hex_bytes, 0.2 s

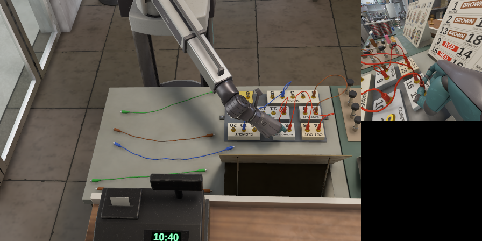R 261 1429 1155, 45 75 49, 64 12 -76, 0, tips 18 36 104, 19 58 104, 7 33 70, -8 29 64, -17 31 57. Base. Camera 1484, -7 76 64, 100 9 0

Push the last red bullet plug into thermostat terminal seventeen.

7E180884980481D7DBFEE8068157F48067F27F18008008007F57FD7F2800800800800800800
